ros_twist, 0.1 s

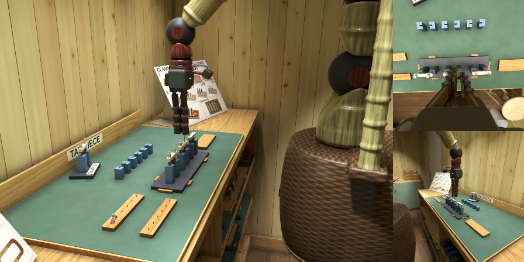R 486 133 147, 0 0 -100, 16 -99 0, 7. Camera 16 1031 444, 41 -87 -29, -90 -43 0

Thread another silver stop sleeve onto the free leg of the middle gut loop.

twist: {linear: {x: 0.000, y: 0.000, z: -0.024}, angular: {x: 0.00, y: 0.00, z: 0.00}}
gripper: {position: 0.000}
